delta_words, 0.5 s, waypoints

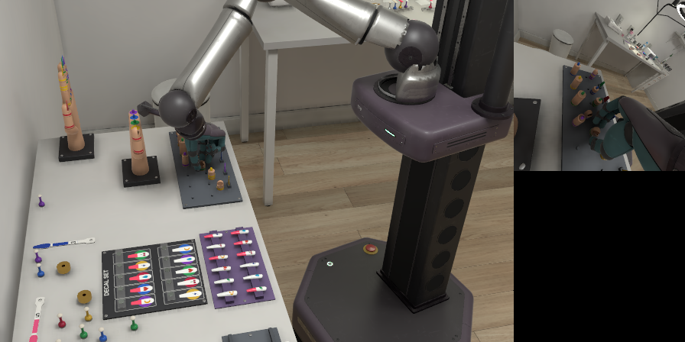R -122 840 1203, 0 100 0, 40 0 92, 22, tips 15 28 124, 24 66 125, 6 66 125, -10 40 66, -21 39 59. Base. Camera 1629, 1 58 81, 100 -1 0

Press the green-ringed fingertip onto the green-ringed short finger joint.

R right 0 close 13t500507500i500493500m500491500r500500500l500500500
